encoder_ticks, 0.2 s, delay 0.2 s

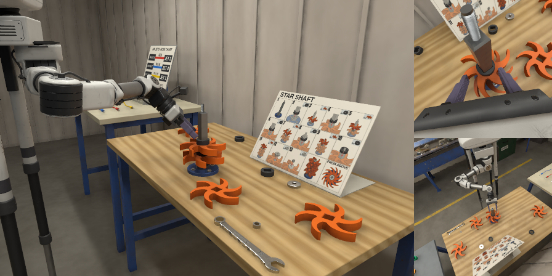R joints 79 87 -96 135 -137 73 73, 719 -92 145, 66 -12 -74, -17 -99 1, 66. Torso joints 631. Base. Camera 471 -1142 446, 26 92 -29, 96 -28 0
2945,3040,953,3584,494,2874,2879,66,631,0,0,2048

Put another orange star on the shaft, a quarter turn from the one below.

2812,3041,963,3608,506,2943,2946,66,629,0,0,2048
